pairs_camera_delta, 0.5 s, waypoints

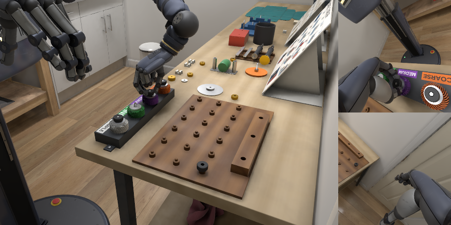R -169 -69 390, 0 86 51, 96 14 -24, 96, tips 15 -12 123, 21 106 124, 4 106 125, -13 107 122, -28 104 102. L -59 -69 891, 0 86 51, 97 -13 22, 17, tips 15 -30 124, 24 -62 125, 5 -63 125, -10 -43 56, -22 -42 51. Base. Camera 472, -1 -86 -51

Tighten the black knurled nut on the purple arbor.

R: position x=+0 y=+1 z=+0 rotation rx=+0.0 ry=+0.0 rz=-0.1 | L: position x=-1 y=+0 z=-1 rotation rx=+0.7 ry=+52.7 rz=+31.4 grip=-15 thumb thumb_x=-1 thumb_y=-23 thumb_z=-8 index index_x=-1 index_y=+10 index_z=-3 middle middle_x=+0 middle_y=+11 middle_z=-5 ring ring_x=-1 ring_y=+0 ring_z=+0 little little_x=+1 little_y=+0 little_z=+0 | base forward=+0 left=+0 turn_left=+0.0
